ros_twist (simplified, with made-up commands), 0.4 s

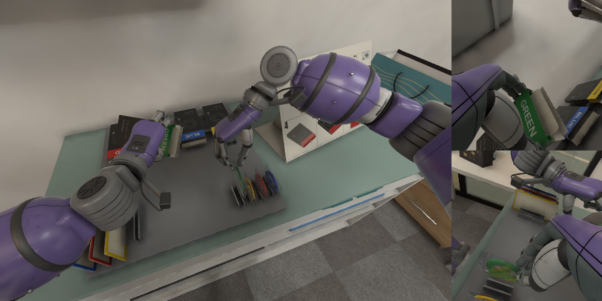R 406 -131 139, -29 1 -96, 7 100 -2, 4, tips 15 36 124, 23 55 126, 7 55 125, -10 43 56. L 532 20 148, 66 -17 -73, -62 41 -67, 82, tips 15 1 125, 24 -95 126, 6 -96 126, -10 -44 56. Base. Head -19 49. Camera 166 -25 489, 62 -21 -76, -32 -95 0

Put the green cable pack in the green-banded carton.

right_twist: {linear: {x: 0.016, y: 0.003, z: 0.042}, angular: {x: -0.18, y: 0.21, z: -0.55}}
right_gripper: {position: 0.000}
right_thumb: {thumb_x: 0.000, thumb_y: 0.000, thumb_z: 0.000}
right_index: {index_x: 0.000, index_y: 0.000, index_z: 0.000}
right_middle: {middle_x: 0.000, middle_y: 0.000, middle_z: 0.000}
right_ring: {ring_x: 0.000, ring_y: 0.000, ring_z: 0.000}
left_twist: {linear: {x: 0.000, y: 0.000, z: 0.000}, angular: {x: 0.00, y: 0.00, z: 0.00}}
left_gripper: {position: 0.067}
left_thumb: {thumb_x: 0.000, thumb_y: 0.000, thumb_z: 0.000}
left_index: {index_x: 0.000, index_y: 0.000, index_z: 0.000}
left_middle: {middle_x: 0.000, middle_y: 0.000, middle_z: 0.000}
left_ring: {ring_x: 0.000, ring_y: 0.000, ring_z: 0.000}
cmd_vel: {linear: {x: 0.000, y: 0.000}, angular: {z: 0.000}}
head: {pan: 0.00, tilt: 0.00}
